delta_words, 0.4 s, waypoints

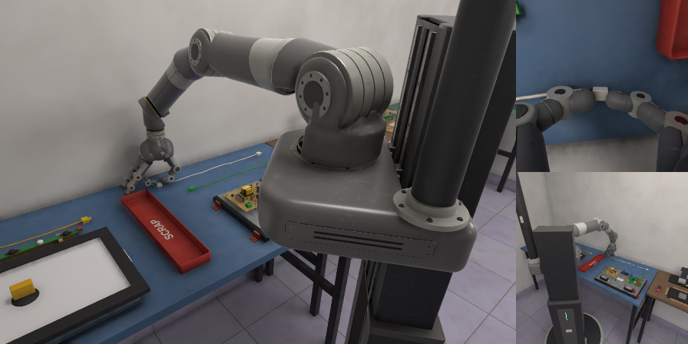R -336 635 1109, -4 100 -3, -86 -5 -52, 10, tips 0 -19 158, 30 113 166, 0 14 161, -30 112 167. Base. Camera 1447, 1 46 89, 100 -3 0

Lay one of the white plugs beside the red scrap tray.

R right 1 up 7 close 10t500505496i500487508m500490494r500490506 B500500500
